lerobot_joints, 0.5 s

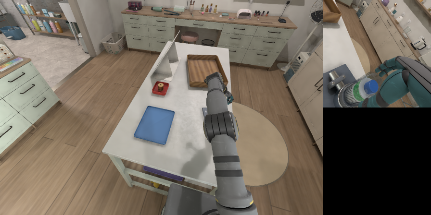R joints -23 62 -30 49 -11 61 77, 660 3 962, 0 0 -100, 46 -89 1, 67, tips 13 -1 105, 18 79 106, 3 79 106. Torso joints 584. Base. Head 16 48. Camera 16 181 1554, 64 18 -74, 27 -96 0
{"j1.pos": -22.6, "j2.pos": 61.7, "j3.pos": -29.8, "j4.pos": 49.2, "j5.pos": -10.8, "j6.pos": 60.7, "j7.pos": 77.0, "grip.pos": 84, "thumb_x.pos": 12.6, "thumb_y.pos": -1.0, "thumb_z.pos": 104.6, "index_x.pos": 17.9, "index_y.pos": 79.1, "index_z.pos": 105.6, "middle_x.pos": 3.1, "middle_y.pos": 78.9, "middle_z.pos": 105.8, "t1.pos": 583.8, "forward.pos": 0.0, "left.pos": 0.0, "turn_left.pos": 0.0, "pan.pos": 16.0, "tilt.pos": 48.0}

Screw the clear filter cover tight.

{"j1.pos": -36.5, "j2.pos": 34.6, "j3.pos": -37.5, "j4.pos": 87.1, "j5.pos": -16.4, "j6.pos": 40.7, "j7.pos": 86.0, "grip.pos": 93, "thumb_x.pos": 12.6, "thumb_y.pos": -4.9, "thumb_z.pos": 104.6, "index_x.pos": 17.9, "index_y.pos": 83.0, "index_z.pos": 105.7, "middle_x.pos": 3.1, "middle_y.pos": 82.9, "middle_z.pos": 105.8, "t1.pos": 583.8, "forward.pos": 0.2, "left.pos": 0.0, "turn_left.pos": 0.0, "pan.pos": 15.9, "tilt.pos": 48.0}
